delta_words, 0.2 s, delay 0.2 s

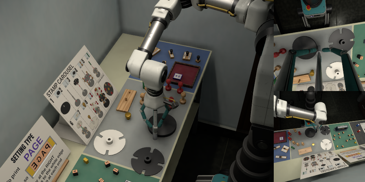R 27 1066 877, 0 100 0, -87 0 -50, 24, tips 0 -19 199, 15 9 199, -15 9 199. Base. Camera 1140, -3 70 71, 100 4 0

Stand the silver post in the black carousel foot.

R right 0 close 4t500500501i501501501m499500501
